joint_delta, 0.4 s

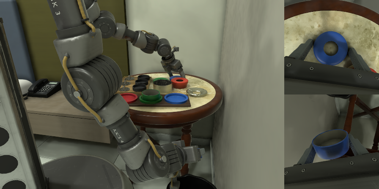R joints 5 -3 45 34 -54 -9 100, 439 -200 50, 74 47 -48, -66 66 -37, 79. L joints 34 7 -23 41 -4 -44 -145, 685 274 157, 49 10 -87, 20 -98 0, 96. Torso joints 664. Base. Camera 56 -697 532, 36 85 -38, 91 -40 -4

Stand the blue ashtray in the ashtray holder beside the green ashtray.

R487512429518521546355490 L483514507577484444508500 B500500500
